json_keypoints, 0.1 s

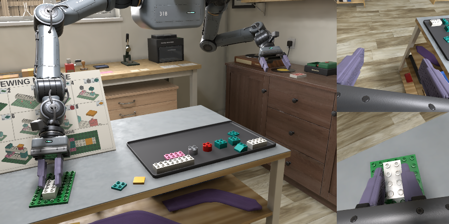R 570 -631 41, 69 -19 -70, -27 -96 0, 30. L 296 394 202, 82 -27 -51, -34 -94 -5, 94. Base. Camera 1356 -631 471, -86 39 -32, 42 91 -3
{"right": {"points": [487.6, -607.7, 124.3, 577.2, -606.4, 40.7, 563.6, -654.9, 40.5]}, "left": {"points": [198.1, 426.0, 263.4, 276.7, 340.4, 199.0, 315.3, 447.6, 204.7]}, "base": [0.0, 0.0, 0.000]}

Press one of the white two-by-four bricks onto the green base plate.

{"right": {"points": [485.0, -604.4, 113.0, 568.0, -617.3, 26.8, 562.6, -636.6, 26.8]}, "left": {"points": [197.4, 427.2, 263.9, 275.9, 341.7, 199.3, 314.5, 448.8, 205.1]}, "base": [0.1, -0.1, 0.000]}
